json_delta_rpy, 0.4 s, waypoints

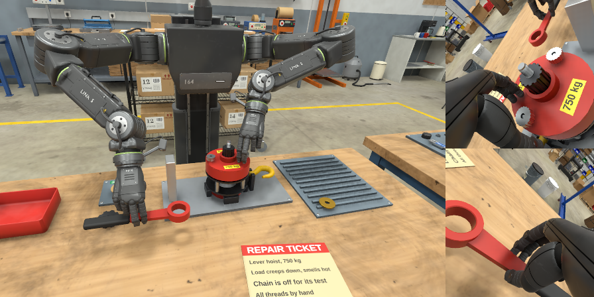R 600 -244 80, -1 0 -100, 100 0 -1, 17, tips 13 24 104, 21 53 106, 6 54 105, -8 35 47, -18 35 43. L 463 48 138, 0 0 -100, -87 50 0, 61, tips 13 -2 105, 20 -76 106, 5 -76 105, -8 -34 55, -18 -33 50. Base. Camera 1068 -187 508, -84 24 -49, 25 97 4

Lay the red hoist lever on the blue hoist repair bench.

{"right": {"position": {"x": 14.1, "y": -16.5, "z": -57.6}, "rotation": {"roll": -0.1, "pitch": -0.5, "yaw": -0.1}, "grip": 0.03, "thumb": {"thumb_x": 3.4, "thumb_y": 20.9, "thumb_z": -7.9}, "index": {"index_x": -2.1, "index_y": -11.9, "index_z": -4.0}, "middle": {"middle_x": -0.4, "middle_y": -8.4, "middle_z": -3.9}, "ring": {"ring_x": -0.1, "ring_y": -0.6, "ring_z": 0.4}, "little": {"little_x": 0.2, "little_y": 0.2, "little_z": -0.3}}, "left": {"position": {"x": 0.0, "y": 0.0, "z": 0.4}, "thumb": {"thumb_x": 0.0, "thumb_y": 0.1, "thumb_z": 0.0}, "index": {"index_x": 0.0, "index_y": -0.2, "index_z": 0.0}, "middle": {"middle_x": 0.0, "middle_y": -0.1, "middle_z": 0.0}, "ring": {"ring_x": 0.0, "ring_y": -0.2, "ring_z": 0.0}, "little": {"little_x": 0.2, "little_y": 0.0, "little_z": 0.1}}, "base": {"forward": 0.1, "left": 0.2, "turn_left": 0.0}}
